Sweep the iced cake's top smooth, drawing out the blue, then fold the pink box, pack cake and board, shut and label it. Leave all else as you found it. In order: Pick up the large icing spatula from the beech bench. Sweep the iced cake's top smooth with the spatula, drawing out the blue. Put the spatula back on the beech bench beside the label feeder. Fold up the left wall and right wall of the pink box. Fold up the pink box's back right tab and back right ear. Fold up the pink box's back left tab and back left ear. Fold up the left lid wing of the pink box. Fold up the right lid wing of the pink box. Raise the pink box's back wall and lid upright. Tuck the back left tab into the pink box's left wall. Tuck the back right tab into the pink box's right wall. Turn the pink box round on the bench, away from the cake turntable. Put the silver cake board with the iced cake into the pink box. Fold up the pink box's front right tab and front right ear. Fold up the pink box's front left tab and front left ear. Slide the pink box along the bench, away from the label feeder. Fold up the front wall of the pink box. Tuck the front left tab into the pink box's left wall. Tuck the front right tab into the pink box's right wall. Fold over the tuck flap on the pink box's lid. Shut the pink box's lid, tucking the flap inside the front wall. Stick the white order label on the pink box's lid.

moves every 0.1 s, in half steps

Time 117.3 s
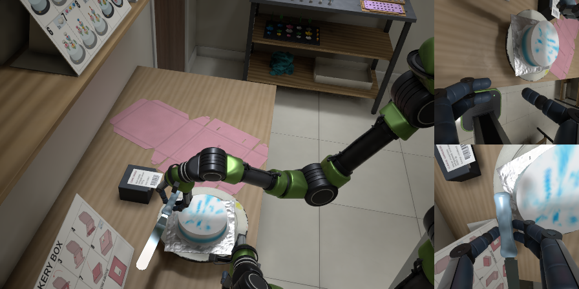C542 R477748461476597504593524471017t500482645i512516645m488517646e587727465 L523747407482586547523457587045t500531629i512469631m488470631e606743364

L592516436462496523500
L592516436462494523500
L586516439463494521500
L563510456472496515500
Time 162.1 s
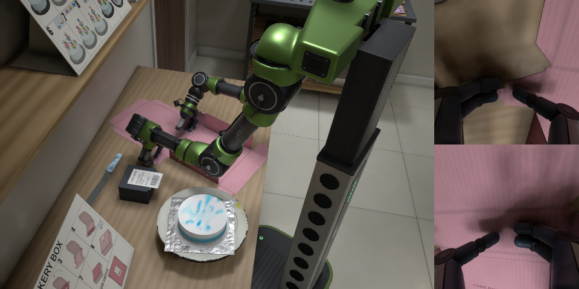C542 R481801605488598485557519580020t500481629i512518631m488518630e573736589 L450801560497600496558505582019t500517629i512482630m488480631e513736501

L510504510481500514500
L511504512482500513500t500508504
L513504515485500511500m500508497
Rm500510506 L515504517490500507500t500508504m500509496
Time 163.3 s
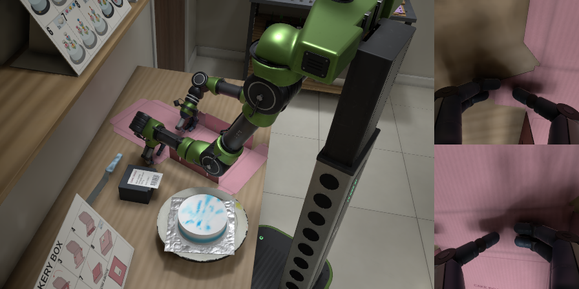C542 R481801605488598485557519580021t500481629i512519631m488519631e573736589 L452801563498600498558503582025t500516628i512484630m488465633e514736501

Lt500497499i500502499
Rm500508506 Li500502499m500518495
Ri500506505 Lt500498499m500519495
Lt500498499i500502499
Rm500508505 Lt500498499m500520495
Lt500498499
Rm500508505 Li500502500
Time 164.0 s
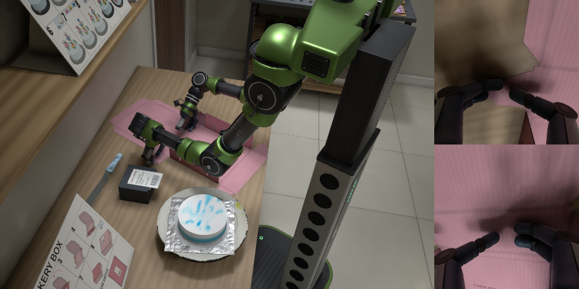C542 R481801605488598485557519580021t500481629i512519631m488518631e573736589 L452802563499600500558501582018t500511626i512487628m488465632e514736501

Lt500498499m500521495
Ri500506504 Li500502500
Rm500507505 Li500501499
Ri500505504
L509506509503500498500t500501500i500499500m500520495
L507498507511500492500t500502501i500498501
L505488504521500485500m500519496
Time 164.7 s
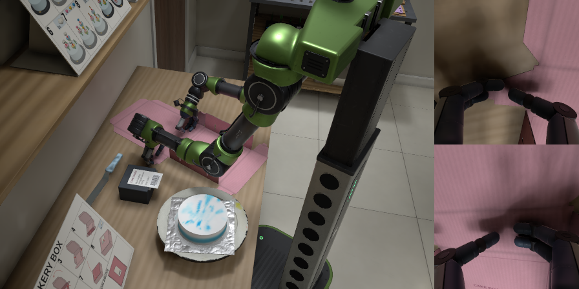C542 R481801606488598485557519580020t500481629i512518631m488518631e573736589 L452801563501600502558498581018t500511625i512488628m488465633e513736501

L504480502528498480500
Rm500507505 L500476497528498480500t500499500m500520495
Ri500505504 L490478483511500492500t500499499i500501499m500520493
L481484470495500504500m500519494
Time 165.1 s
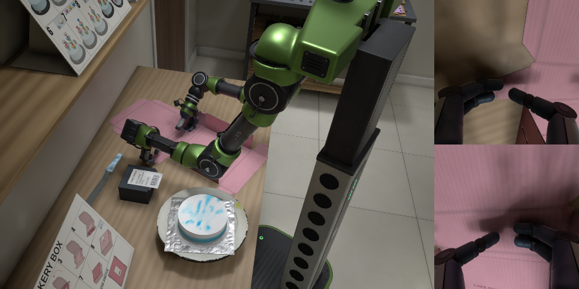C542 R481801606488598485557519580020t500481629i512518631m488518631e573736589 L452798562509599513557484580010t500511625i512487628m488480629e512736499

L480492472489500508500t500508504i500495502m500508499
L487494482m500500502
L494498492
hold
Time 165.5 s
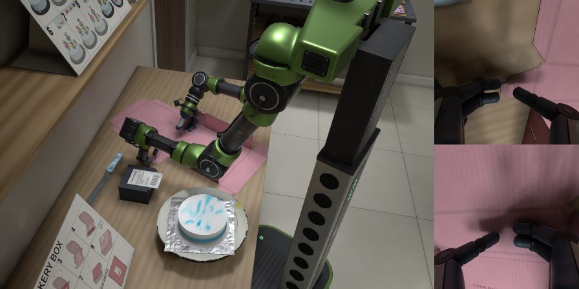C542 R481801606488598485557519580019t500481629i512517630m488517630e573736589 L449797559505599509558490581019t500519629i512483630m488483630e511736498

hold
hold
Rm500509505
Ri500507504
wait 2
L500500503
Ri500506505
hold
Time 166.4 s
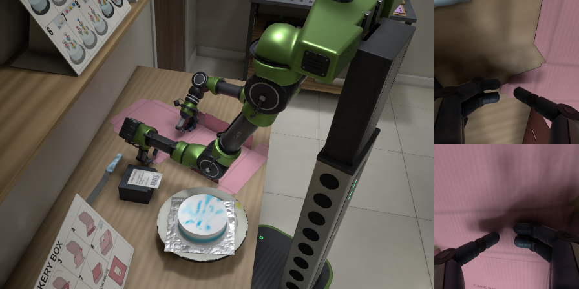C542 R481801606488598485557519580020t500481629i512518630m488518630e573736589 L449797558505599509558490581019t500519630i512482630m488483630e511736498

hold
Rm500509506 L498514501494500505500
L497528500489500508500
L498534501489500508500
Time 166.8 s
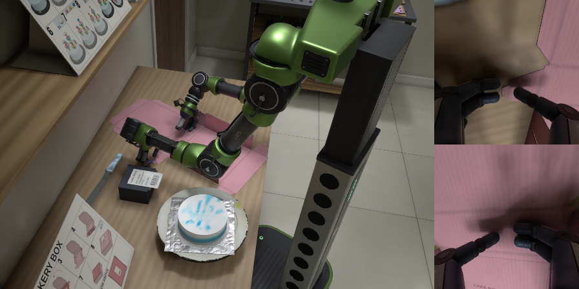C542 R481801606488598485557519580020t500481629i512518630m488518630e573736589 L449799558503600505558494581019t500519630i512482630m488483630e511736499

L501530502
L504520505
L507510510500500500500
L509508513
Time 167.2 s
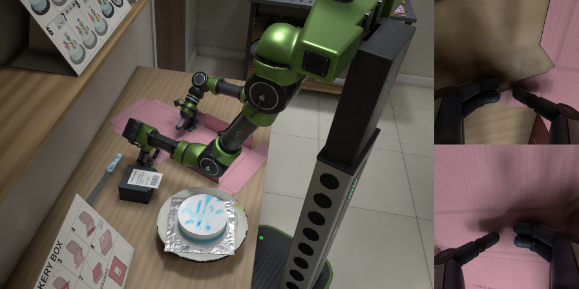C542 R481801606488598485557519580020t500481629i512518630m488518630e573736589 L449802559501600503558496582017t500516628i512482630m488483630e512736499

L509506513
L510506510497500500500t500504503
L509504509492500503500
L507504507489500508500t500505503m500502500
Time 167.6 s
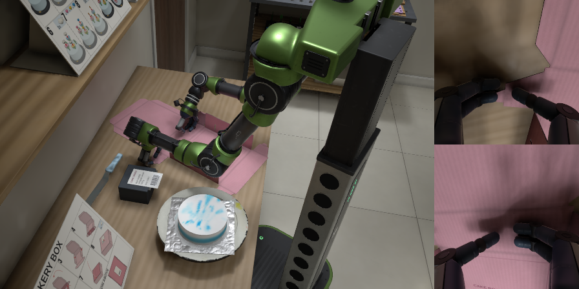C542 R481801606488598485557519580020t500481629i512518630m488518630e573736589 L450802560501600501558499582018t500516628i512482630m488479631e512736500

L507504507485500511500t500506504
L507504507484500512500t500506504m500504500
L507502507481500511500t500507504m500505499
L509504509481500511500t500507504
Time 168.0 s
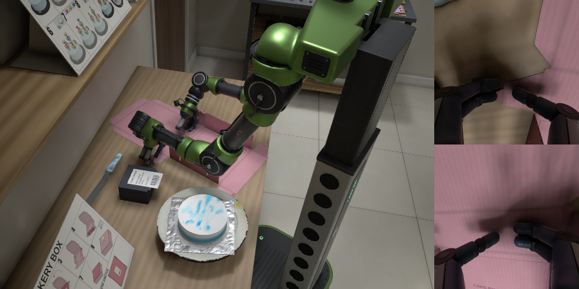C542 R481801606488598485557519580020t500481629i512518630m488518630e573736589 L450801561494600492557510581019t500517628i512482630m488479632e513736501

L511504512481500511500t500508504m500506498
L511504512485500511500m500507498
Ri500506505 L512504513490500507500t500508504
L513508515497500502500m500508498
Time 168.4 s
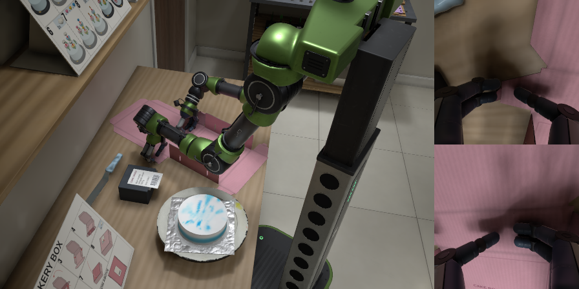C542 R481801606488598485557519580020t500481629i512518630m488518630e573736589 L451800562488598485557519580022t500520630i512482630m488479631e515736503

L513510515505500496500m500509497
Rm500509506 L512514513513498491500m500507499
L510512510519498486500
L509512509521500485500m500502500
